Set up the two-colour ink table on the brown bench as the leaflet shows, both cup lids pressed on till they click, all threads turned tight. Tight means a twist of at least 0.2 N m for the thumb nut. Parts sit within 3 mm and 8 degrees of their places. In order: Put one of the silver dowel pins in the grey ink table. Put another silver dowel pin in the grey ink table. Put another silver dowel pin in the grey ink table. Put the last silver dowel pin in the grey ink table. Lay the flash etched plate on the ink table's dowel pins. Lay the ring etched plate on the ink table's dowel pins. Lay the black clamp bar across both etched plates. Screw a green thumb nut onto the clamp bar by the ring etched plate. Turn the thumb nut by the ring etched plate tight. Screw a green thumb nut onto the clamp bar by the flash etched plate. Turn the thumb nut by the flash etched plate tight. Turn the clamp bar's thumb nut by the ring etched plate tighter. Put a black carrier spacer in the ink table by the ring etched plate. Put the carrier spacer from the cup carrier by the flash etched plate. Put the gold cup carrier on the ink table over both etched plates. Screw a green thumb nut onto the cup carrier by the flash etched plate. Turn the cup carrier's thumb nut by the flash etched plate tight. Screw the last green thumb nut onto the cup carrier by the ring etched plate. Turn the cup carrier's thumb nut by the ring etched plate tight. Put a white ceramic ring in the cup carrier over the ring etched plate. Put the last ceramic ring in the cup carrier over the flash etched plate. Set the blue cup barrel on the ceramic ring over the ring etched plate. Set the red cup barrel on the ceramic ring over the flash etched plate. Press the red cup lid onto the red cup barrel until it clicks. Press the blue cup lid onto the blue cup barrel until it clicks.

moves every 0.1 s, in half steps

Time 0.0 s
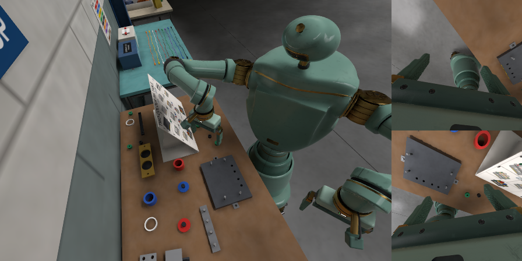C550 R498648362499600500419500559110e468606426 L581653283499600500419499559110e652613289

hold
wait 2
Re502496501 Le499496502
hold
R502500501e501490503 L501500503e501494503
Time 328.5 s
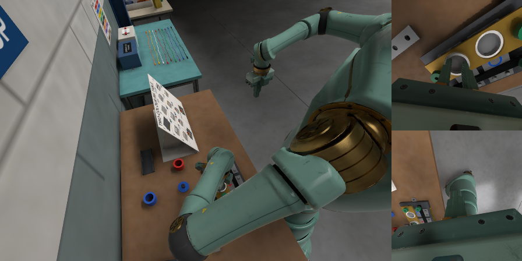C550 R559647420499600501591501542000e625583450 L509692328499600500548501588021e489610265

hold
hold
L501498498
L501496498
L503498499
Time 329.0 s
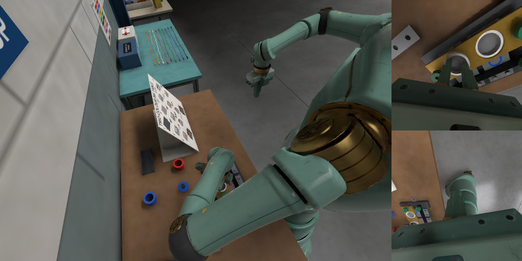C550 R559647420499600501591501542000e625583450 L509692328499600500548501588021e489610265

L502504501
L500508500
L500508500
L501506498
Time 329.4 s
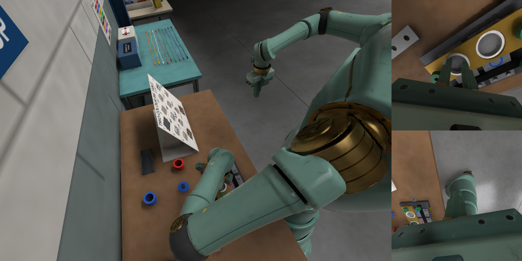C550 R559647420499600501591501542000e625583450 L509693328499600500548501588021e489611265

L501506498
L500508500
L502508501
L500506500
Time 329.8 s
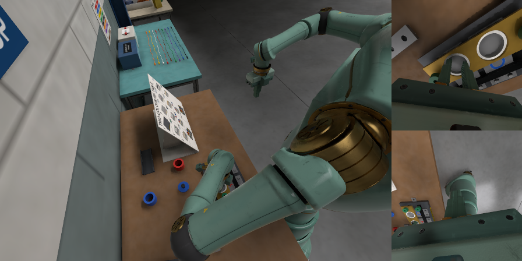C550 R559647420499600501591501542000e625583450 L509695328500600500548501588021e489611266

hold
hold
L501502498500500500490
L501502498500500500490
L502502501500500500492
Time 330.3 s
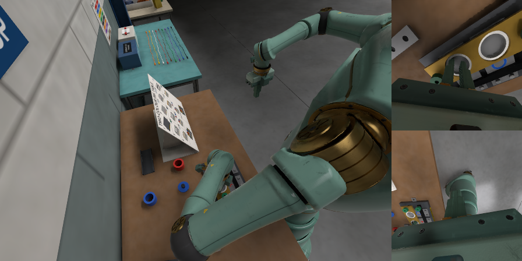C550 R559647420499600501591501542000e625583450 L509695328500600500548500588011e489611265

L501502503500500500488
hold
hold
L501490498
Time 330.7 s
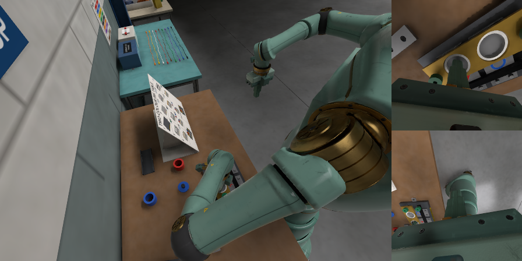C550 R559647420499600501591501542000e625583450 L509696328500600499548501588000e489612266

L500476500
L482466499
L455462495
L427468491
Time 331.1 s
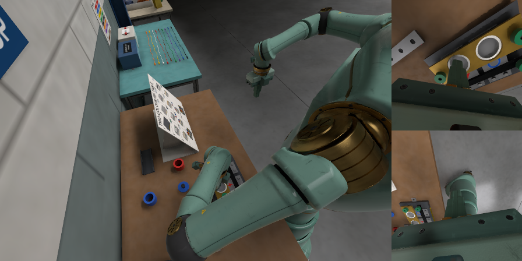C550 R560647420499600501591501542000e625583450 L506690328500600500548500588000e487607263

L407476490
L397484488
L397488488
L393488486
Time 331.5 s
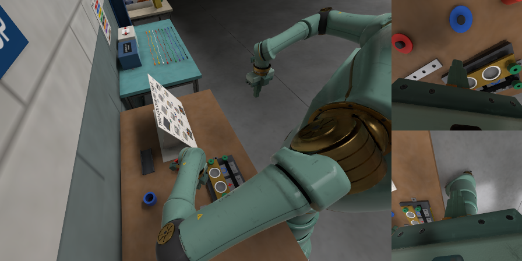C550 R559647420499600501591501542000e625583450 L486685326500600500548500588000e485600260

L395488487
L395488487
L397488488
L395488487
